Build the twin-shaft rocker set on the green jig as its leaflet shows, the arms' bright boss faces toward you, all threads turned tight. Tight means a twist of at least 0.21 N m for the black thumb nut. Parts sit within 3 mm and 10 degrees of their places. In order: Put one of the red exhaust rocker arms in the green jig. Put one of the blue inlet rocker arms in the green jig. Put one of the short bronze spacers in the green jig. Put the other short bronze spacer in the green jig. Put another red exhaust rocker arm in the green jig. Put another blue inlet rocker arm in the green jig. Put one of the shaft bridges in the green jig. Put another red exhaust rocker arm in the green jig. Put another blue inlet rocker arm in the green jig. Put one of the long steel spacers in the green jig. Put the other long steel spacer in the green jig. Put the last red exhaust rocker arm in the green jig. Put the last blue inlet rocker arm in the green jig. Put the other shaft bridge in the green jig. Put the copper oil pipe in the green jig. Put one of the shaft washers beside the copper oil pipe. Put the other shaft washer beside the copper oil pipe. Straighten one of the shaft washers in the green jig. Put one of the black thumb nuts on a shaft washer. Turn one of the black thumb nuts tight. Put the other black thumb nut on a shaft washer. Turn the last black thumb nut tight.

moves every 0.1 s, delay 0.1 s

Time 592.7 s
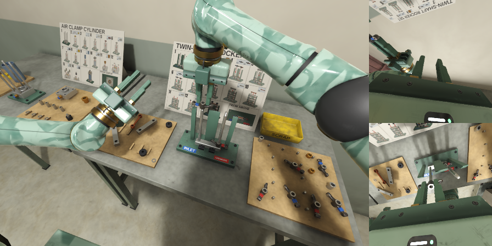C547 R515576345500600500593500462017e560536291 L472558353563463568425449542030e378544291

R499514500506500498500
R499511499512500495500
R500508500519500492500
R500506500525500490500
R500505500528499489500
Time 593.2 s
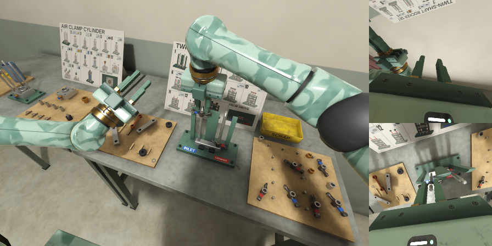C547 R514584345506599513593500462017e565542291 L472558353563463568425449542030e378544291

R500505500529499488500e508510498
R500505500530500488500
R501504501531500488500
R501505501530500487505
R501506501529500487500
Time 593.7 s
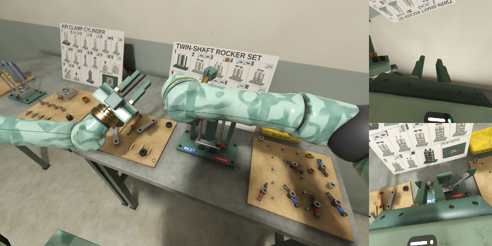C547 R514586345525575562593500462017e570547290 L472558353563463568425449542030e378544291

R501514501525500490500
R501523502519500492500
R501535502511500495500
R500542502
R500541502 L500500501
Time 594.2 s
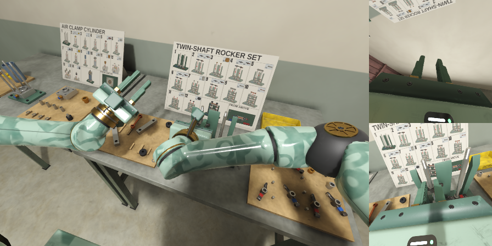C547 R514597345535534587593500462017e563557289 L472558353563463568425449542030e378544291

R500534502
R500523502
R500513502
R500507502
R500502502500500500510
